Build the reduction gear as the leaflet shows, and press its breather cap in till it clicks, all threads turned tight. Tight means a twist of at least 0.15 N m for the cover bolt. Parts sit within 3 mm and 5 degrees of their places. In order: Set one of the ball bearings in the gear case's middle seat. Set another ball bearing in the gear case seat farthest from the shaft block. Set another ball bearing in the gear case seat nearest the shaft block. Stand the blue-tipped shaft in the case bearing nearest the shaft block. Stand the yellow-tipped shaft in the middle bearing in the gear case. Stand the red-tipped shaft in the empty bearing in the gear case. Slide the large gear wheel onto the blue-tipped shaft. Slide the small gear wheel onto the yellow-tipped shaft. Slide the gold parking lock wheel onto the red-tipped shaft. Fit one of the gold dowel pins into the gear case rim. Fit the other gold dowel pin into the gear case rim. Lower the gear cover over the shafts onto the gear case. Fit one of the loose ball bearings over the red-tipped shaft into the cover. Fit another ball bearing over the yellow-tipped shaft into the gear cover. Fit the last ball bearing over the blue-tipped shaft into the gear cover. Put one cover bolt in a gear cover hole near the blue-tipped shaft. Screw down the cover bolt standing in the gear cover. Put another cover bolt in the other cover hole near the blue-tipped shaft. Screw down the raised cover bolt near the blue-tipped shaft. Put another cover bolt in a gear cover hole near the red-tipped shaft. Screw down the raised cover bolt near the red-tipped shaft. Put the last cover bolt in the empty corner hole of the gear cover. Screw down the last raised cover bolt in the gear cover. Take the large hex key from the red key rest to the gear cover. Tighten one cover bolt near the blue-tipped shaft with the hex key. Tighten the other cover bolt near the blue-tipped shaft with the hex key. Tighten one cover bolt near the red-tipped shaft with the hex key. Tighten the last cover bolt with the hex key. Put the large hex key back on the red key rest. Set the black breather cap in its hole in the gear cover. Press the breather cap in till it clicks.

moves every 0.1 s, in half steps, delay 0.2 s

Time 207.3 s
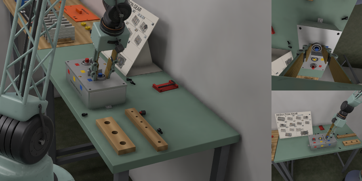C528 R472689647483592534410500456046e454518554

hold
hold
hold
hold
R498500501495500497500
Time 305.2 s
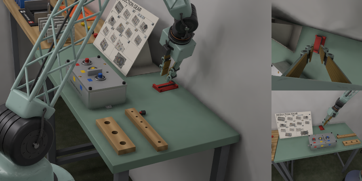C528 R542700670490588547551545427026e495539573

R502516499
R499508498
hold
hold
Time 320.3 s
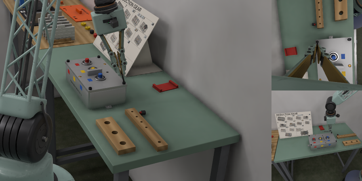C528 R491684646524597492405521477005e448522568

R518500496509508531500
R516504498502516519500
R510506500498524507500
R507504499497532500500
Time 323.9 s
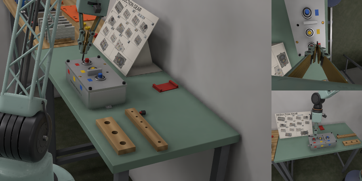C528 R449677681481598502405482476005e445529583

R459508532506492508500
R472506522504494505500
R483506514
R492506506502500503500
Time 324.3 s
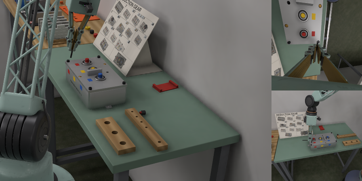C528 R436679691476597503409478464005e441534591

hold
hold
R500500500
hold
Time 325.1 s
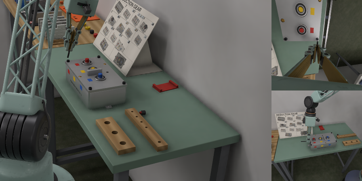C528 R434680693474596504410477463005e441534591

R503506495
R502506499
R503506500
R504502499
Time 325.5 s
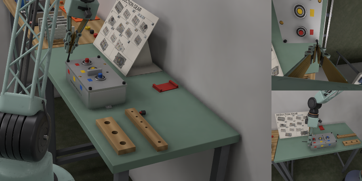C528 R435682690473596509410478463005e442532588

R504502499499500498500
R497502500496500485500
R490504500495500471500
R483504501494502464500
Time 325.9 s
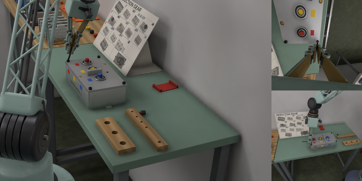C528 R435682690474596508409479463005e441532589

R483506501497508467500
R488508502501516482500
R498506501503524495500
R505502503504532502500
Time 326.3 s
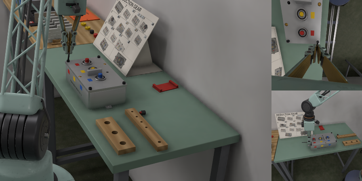C528 R432683691496600503406497466005e431533590

R505500503501536502500
R507500502500538500500
R507500502502540499500
R508500501503540500500
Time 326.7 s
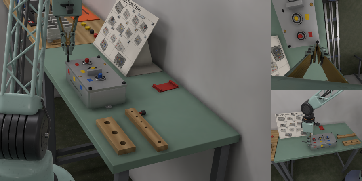C528 R433683691500600504401500488004e430533590

R507500502503538500500
R506500501503524500500
hold
hold
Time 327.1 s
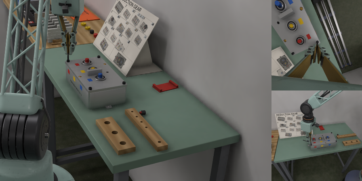C528 R434684691501600503401500516005e431533591

R498498501502494499500
R497498502502486499500
R498494501503488500500
R500492503503492500500
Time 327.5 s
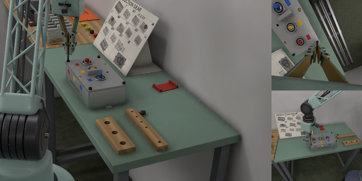C528 R434684691501600503401500517004e431533590

R500488503
R502484503
R511476504500500500500
R523470513498502504500
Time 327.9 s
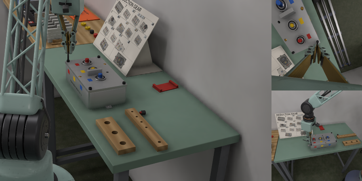C528 R434682691501600504401500511004e431532589

R547476524497506510500
R570488534496510514500
R584498541494512518500
R585502542495514519500
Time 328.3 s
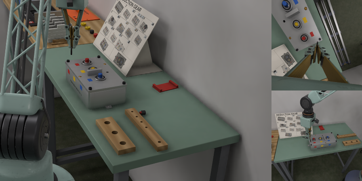C528 R441676695497600503401496514004e437534591

R583506544497514518500
R578506540497514515500
R567510533497510512500
R554514526497508510500
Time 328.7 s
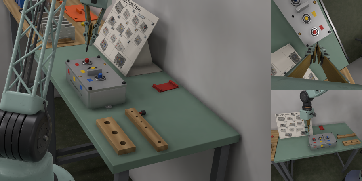C528 R460676704483598499405483525004e452543602

R535518518
R520520509500502500500
R508516504
R503512500
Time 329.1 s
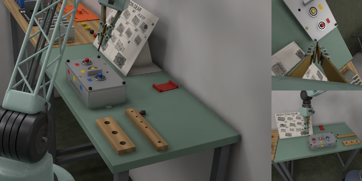C528 R470679709476597498407478530004e459549607

hold
hold
hold
hold
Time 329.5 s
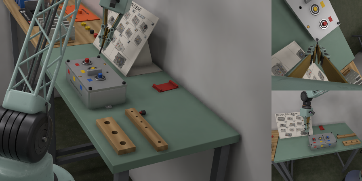C528 R471681709477597498407478530004e460550608

R494506492497500500500
R489512486495498497500
R491512489
R498508497
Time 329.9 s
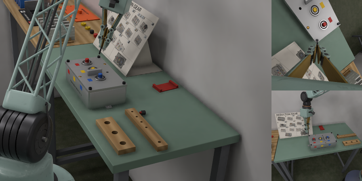C528 R469683708477597496407479530004e459550608

R503504500
R505504503
R507504502
R504504502500502497500
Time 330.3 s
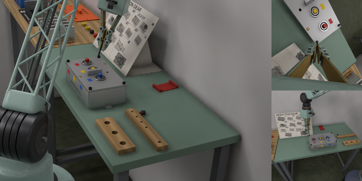C528 R469684707478597495407480530004e459551609

R498502501503500485500
R493498501508500471500
R488498497510502464500
R486498496508506465500
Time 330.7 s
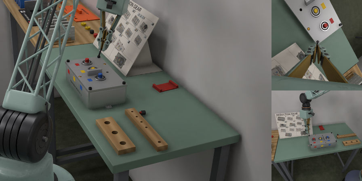C528 R469684707484599496406486530005e457550609

R490500497502516480500
R497504500498524494500
R505504496497532502500
R506502495500536503500
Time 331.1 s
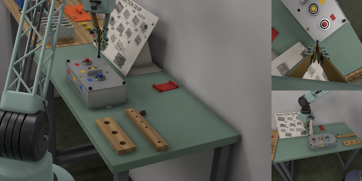C528 R467684707505600501409504540004e445543603

R505502493501540502500
R505502493500540500500
R503502495496540501500
R503502495496538501500
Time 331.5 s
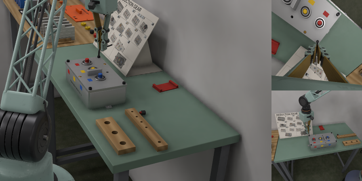C528 R469684706504600501423502564004e447543603

R502502496498526501500
hold
hold
hold
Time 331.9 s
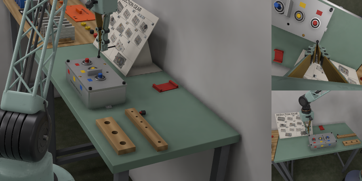C528 R469684705504600501435502576004e447543603

R500500500500500500500
R500500500
hold
hold
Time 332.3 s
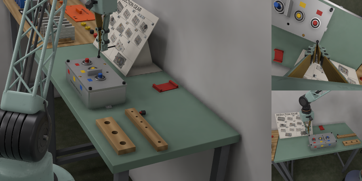C528 R469684705505600501434502575004e447543603

R500500500498502501511
R500500500
hold
R500500500500502500500
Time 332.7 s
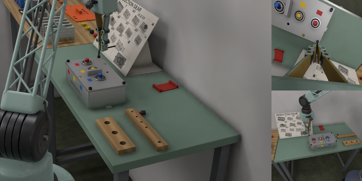C528 R469684705504600501434502575004e447543603

hold
R502500503503496513500
R508502507511484533500
R513504507518484545500
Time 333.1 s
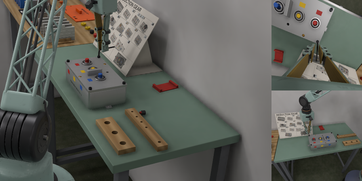C528 R469684705503600501434501575017e447543603

R515502506523492548500
R516504508527498550500
R518506506528500552500
R517506505531500552500
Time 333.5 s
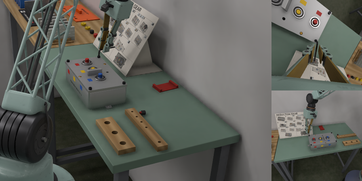C528 R471684707473595513432472568017e459543600

R514504504534500552500
R512504503534500549500
R512506503535500547500
R510504503534500542500
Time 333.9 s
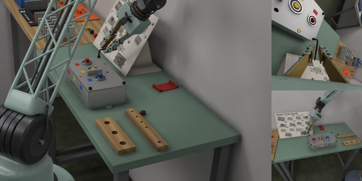C528 R474686707442575531449436557017e477548599

R510504503530500538500
R506504501521500527500
R503502500511500514500
hold
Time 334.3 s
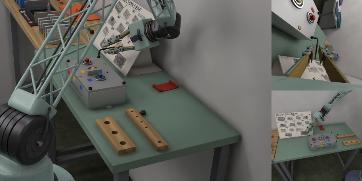C528 R476687708425548545469414541017e494559602

hold
hold
R500500500500500500483
hold
hold
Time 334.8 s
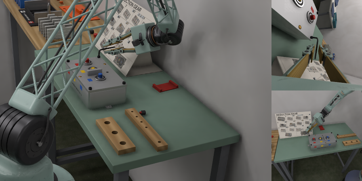C528 R476687708423544546472412538017e497562603

hold
hold
hold
R500494500502500499500
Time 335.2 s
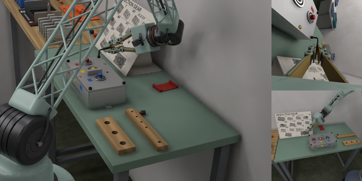C528 R476687708423544546472412538005e497562603

R500488497506500495500
R502484496505500493500
R500488497500500497500
R506484498494502502500
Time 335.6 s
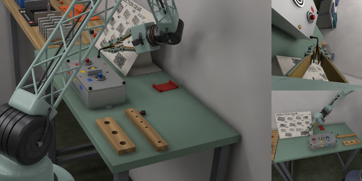C528 R476685708424544548470411535005e496560601

R517476492489506506500
R536480481476516509500
R553498473460528514500
R559512468450538517500
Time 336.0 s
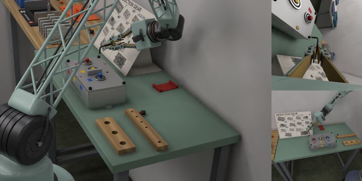C528 R479681706425546548473413542005e496557598

R556518471447542520500
R550518473448544518500
R548518474448546518500
R544516475448550518500
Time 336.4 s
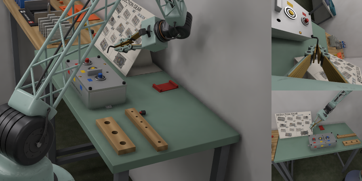C528 R492684700432554550503434575005e498553592

R545518477450550517500
R544516478452552517500
R542516479454552519500
R538516477457554519500
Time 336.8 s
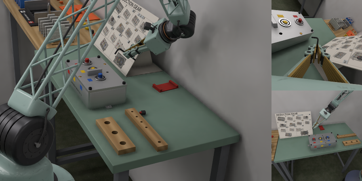C528 R502687694442563551541468585005e498549587

R539516479459556520500
R541514478461558518500
R541516478462558520500
R538516477465560520500
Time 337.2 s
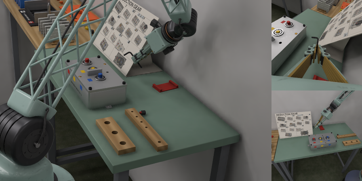C528 R509691690451570552572499569005e497547583

R541516478465562520500
R541514478467562519500
R541516478469562519500
R543518476472564520500
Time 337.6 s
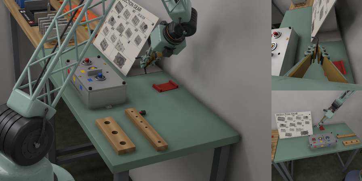C528 R520695685464578552593530520005e496543579

R545520477475564517500
R547520475478566517500
R548520474479566519500
R548522474482560517500
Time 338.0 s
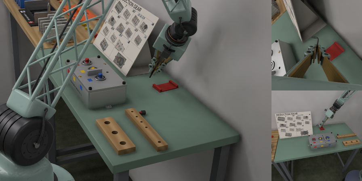C528 R530699679476583551584543468005e496542577

R545522477487552513500
R536520481489542509500
R527518486492532506500
R517518492495520504500
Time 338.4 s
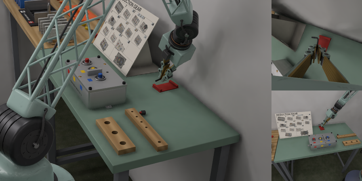C528 R540703674487586549556547432005e497542576

R508514497
R502508499
hold
R497502500
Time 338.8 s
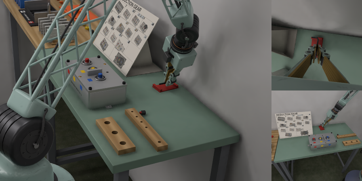C528 R543707673491587548546547425005e498543576

hold
hold
R500500500
R501504502
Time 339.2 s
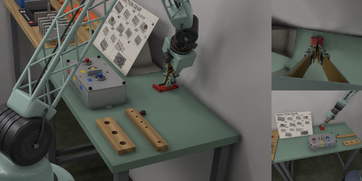C528 R543707672491587548546546424005e498543577

R498508501501500502500
R498508501
R500506500
R502506499
R500506500
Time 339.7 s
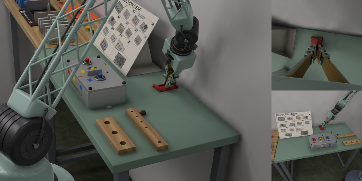C528 R543709673490587548546547425005e499544577

R500504500
R500502500
R500502500
hold
